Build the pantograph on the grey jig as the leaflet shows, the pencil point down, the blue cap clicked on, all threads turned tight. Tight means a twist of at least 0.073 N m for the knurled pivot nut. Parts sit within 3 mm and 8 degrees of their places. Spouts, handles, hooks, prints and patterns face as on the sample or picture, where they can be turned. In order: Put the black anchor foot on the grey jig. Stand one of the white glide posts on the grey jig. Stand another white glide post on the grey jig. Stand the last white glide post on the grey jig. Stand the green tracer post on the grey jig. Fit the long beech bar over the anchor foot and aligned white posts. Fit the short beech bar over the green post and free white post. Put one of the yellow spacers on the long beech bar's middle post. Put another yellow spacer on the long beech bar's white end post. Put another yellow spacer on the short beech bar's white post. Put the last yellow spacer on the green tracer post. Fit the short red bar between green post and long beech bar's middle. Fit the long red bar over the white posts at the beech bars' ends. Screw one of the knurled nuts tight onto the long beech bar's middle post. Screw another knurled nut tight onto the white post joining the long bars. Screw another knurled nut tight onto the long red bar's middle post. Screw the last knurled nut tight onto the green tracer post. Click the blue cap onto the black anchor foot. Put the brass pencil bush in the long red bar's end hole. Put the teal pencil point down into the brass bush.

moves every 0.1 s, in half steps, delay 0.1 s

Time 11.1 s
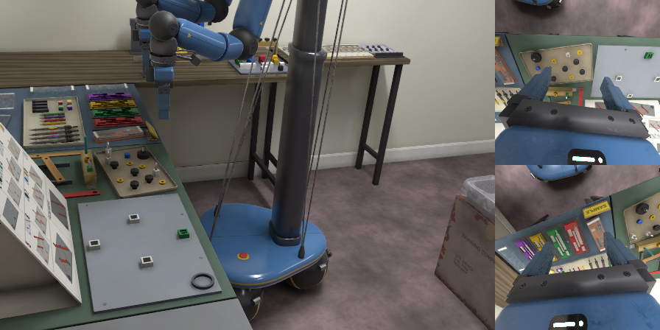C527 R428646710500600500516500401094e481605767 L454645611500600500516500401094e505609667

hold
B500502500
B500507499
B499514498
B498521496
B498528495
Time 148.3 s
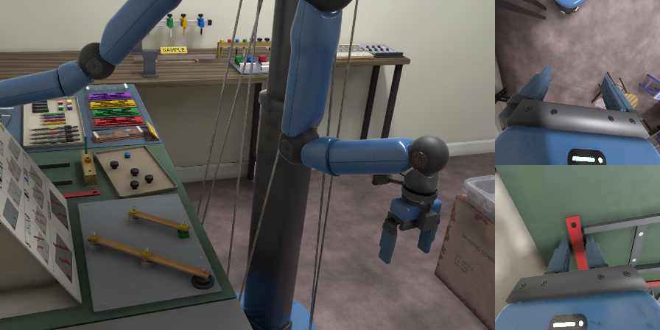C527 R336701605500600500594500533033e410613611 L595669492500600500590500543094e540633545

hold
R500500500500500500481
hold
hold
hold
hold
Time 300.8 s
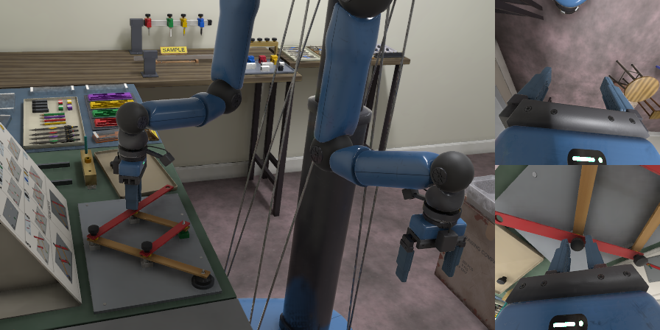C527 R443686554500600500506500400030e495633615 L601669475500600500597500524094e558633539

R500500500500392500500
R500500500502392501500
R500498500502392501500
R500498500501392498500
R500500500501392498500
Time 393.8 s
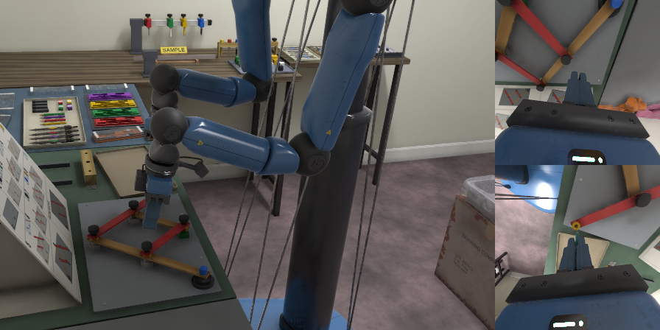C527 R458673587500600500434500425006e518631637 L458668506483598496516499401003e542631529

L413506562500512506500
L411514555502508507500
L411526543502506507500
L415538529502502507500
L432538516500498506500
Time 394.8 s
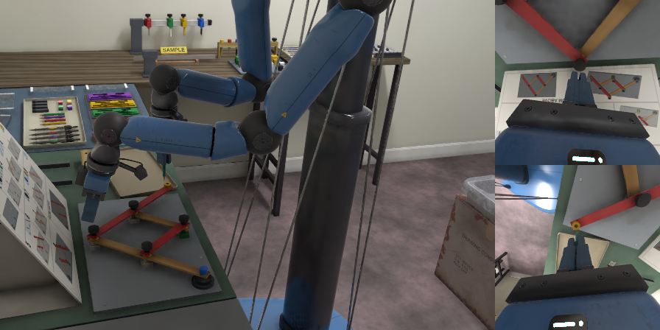C527 R458673587500600500434500425006e518631637 L421680524474597498507500400003e516621531

L498500499
hold
hold
R511500493501500503500 L501508496
R519500485 L502518494
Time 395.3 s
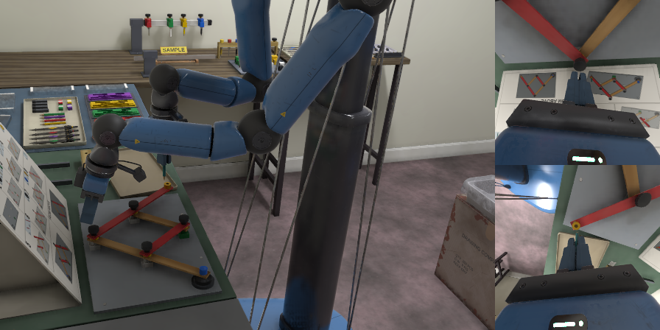C527 R458673587500600500434500425006e518631637 L421681524474597498507500400003e516621531

R514504490501500503500 L503520497
R503510497 L503518499
R498510499 L504518501
R496508499 L508520502
L508522501
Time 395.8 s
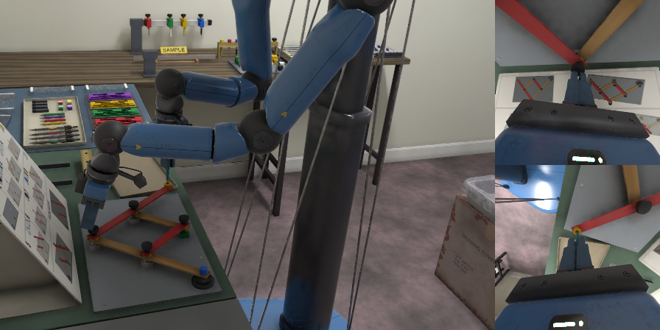C527 R460674585498600501434500425006e518630639 L421684524473596498507500400003e516621530

hold
hold
hold
hold
R497502497
R495502496
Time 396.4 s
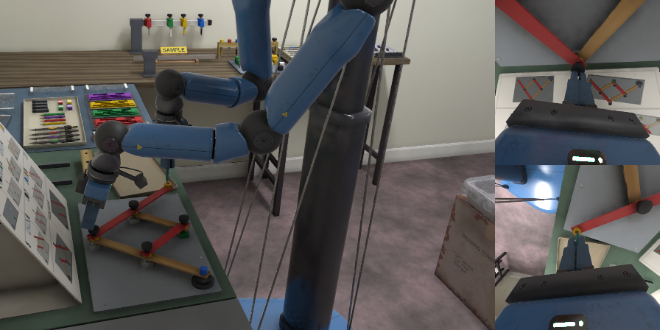C527 R460675585498600501434500425006e518631639 L421684524473596498507500400003e516621531

hold
hold
hold
R500506500
R501512503
R499516502
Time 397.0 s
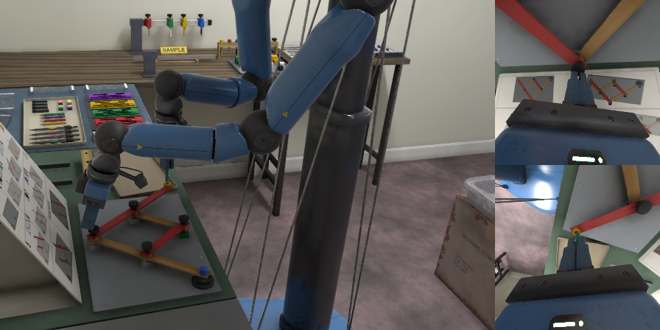C527 R460675585498600501434500425006e517631638 L421684524473596498507500400003e516621531

R498516499500496500500
R498514499500484500500
R498514499500472500500
R498512499501466498500
R496508499501464498500
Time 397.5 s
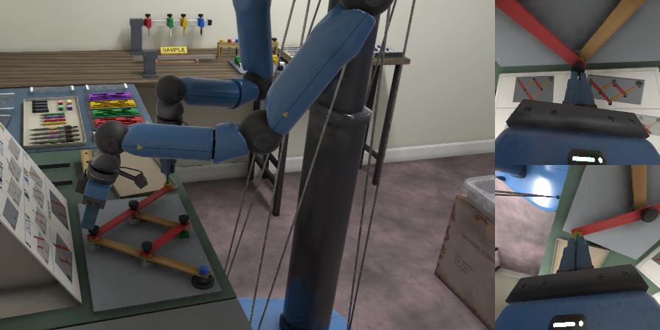C527 R460679586498600500443499418006e519630639 L421684524473596498507500400003e516621531

R496508499500464500500
R498508499502466501500
R498504499502480501500
R498502499500494500500
hold
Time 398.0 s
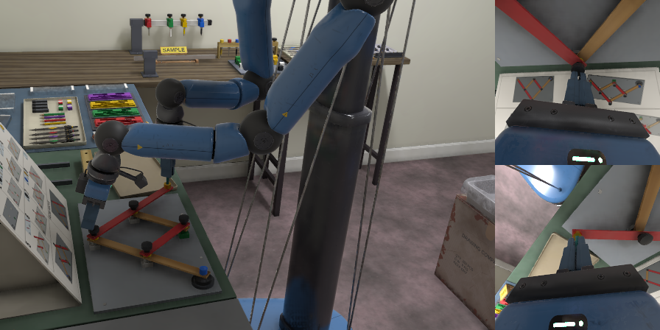C527 R460681586498600501470500405006e519630640 L421684524473596498507500400003e516621531

hold
R497506497
R499512497
R499516497
R498516499
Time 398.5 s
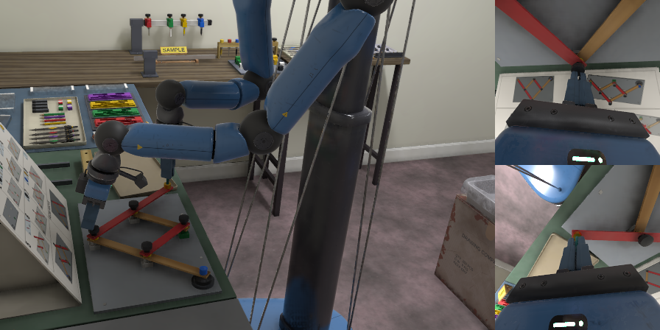C527 R460682585498600500470500405006e519630640 L421684524473596498507500400003e516621531

R498514499
R499514497
R497512497
R496508499
hold
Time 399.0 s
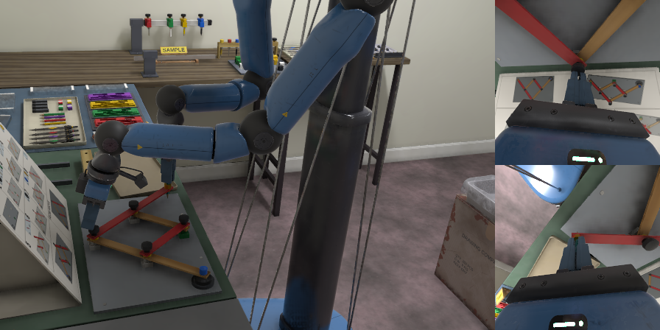C527 R460685585498600501470500405006e519630640 L421684524473596498507500400003e516621531

hold
R496506499 L503516499
R496504499 L500510500
R497502497 L500500500
R497498497 L500490500
L498490499
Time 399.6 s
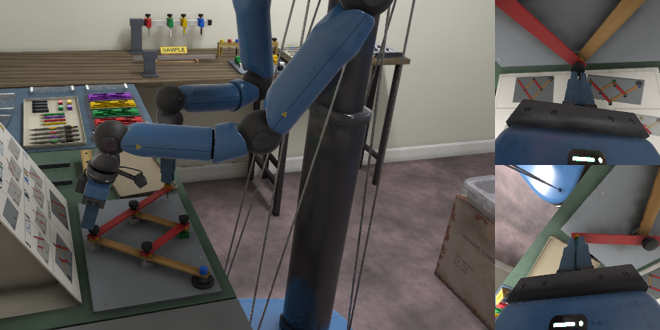C527 R460685585498600501470500405006e519630640 L422684524474597498507500400003e516621531

hold
hold
L500498500
hold
R502500501
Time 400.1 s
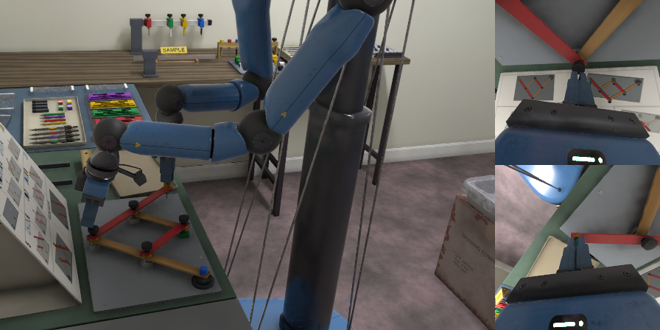C527 R460685585498600500470500405006e519630640 L421682524474597498507500400003e516621531

hold
R502500501
L500498500
hold
hold
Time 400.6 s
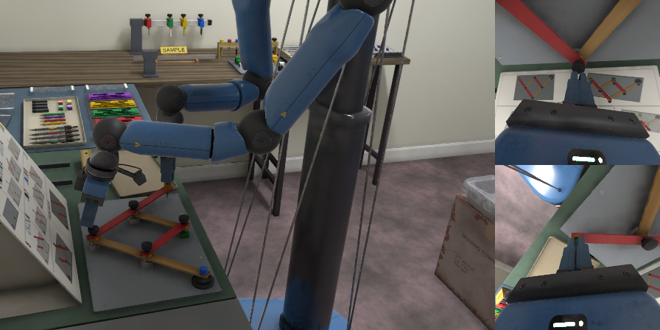C527 R460685585498600500470500405006e519630640 L421682524474597498507500400003e516621531

hold
R500500500500500500520 L500492500500500500527
R500498500 L500478500
R502488501 L500458500
R499474502 L504442501
R497452501 L512436508
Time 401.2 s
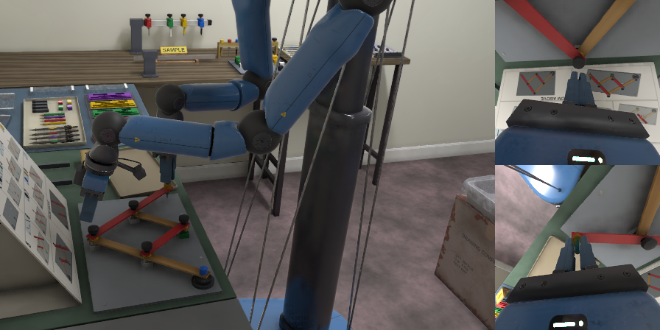C527 R460684585498600500470500405022e519630640 L421677524474597498507500400003e516621530

R493436502 L522442516
R481446507 L526460519
R472466510 L524480516
R479484506 L516490509
R489494503 L507498504
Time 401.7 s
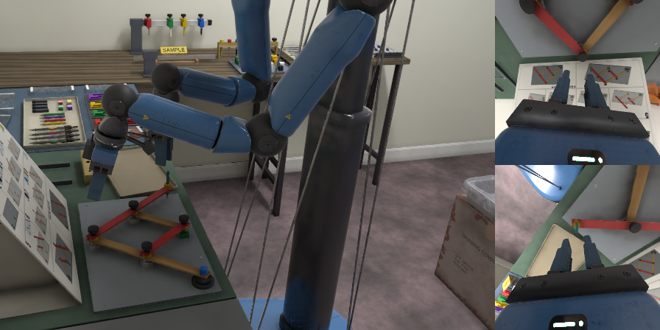C527 R456671586498600500470499405026e517631636 L426664527474596498507500400030e520623532

hold
L500500500
hold
hold
hold
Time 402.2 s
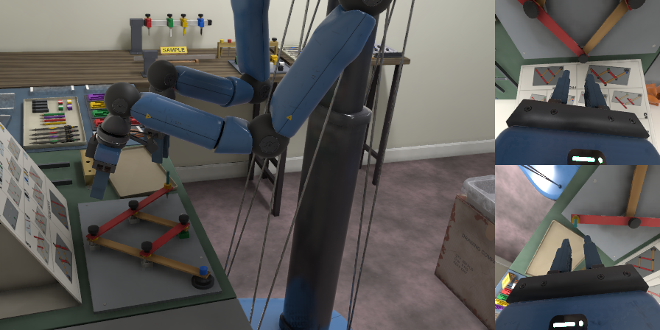C527 R455670587498600500470500405026e516631635 L427664528474597498507500400030e521624532

hold
hold
hold
hold
hold
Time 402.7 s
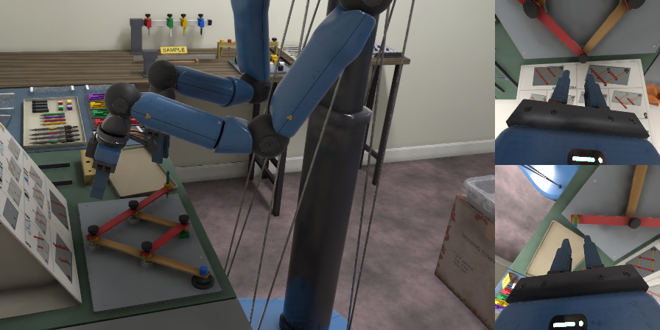C527 R455670587498600500470500405026e516631635 L427664528474597498507500400030e521624532

done
